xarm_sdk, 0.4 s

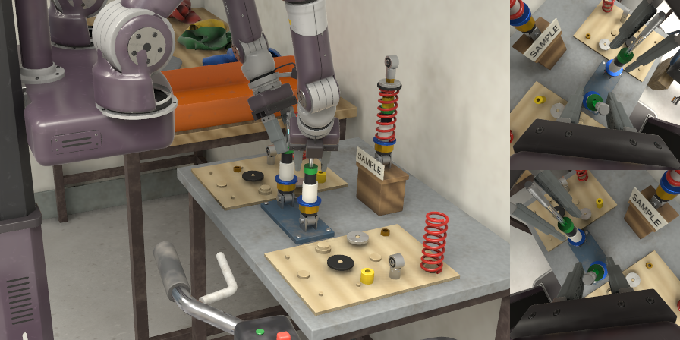R 455 -55 155, 21 46 -86, 91 -41 0, 42. L 457 48 155, 22 -47 -86, -91 -41 -1, 42. Base. Camera -260 -1369 840, 37 82 -43, 91 -40 1
right.set_servo_cartesian([455.5, -54.7, 154.9, 179.9, -30.5, 65.6])
right.set_gripper_position(379)
left.set_servo_cartesian([457.2, 47.9, 155.1, -179.5, -30.9, -65.9])
left.set_gripper_position(379)
base.move(0.0, 0.0, 0.0)

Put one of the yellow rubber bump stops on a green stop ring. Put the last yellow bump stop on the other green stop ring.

right.set_servo_cartesian([449.4, -70.7, 156.7, 179.8, -30.5, 65.7])
left.set_servo_cartesian([449.6, 64.4, 157.9, -179.5, -30.9, -65.9])
base.move(0.0, 0.1, 0.0)
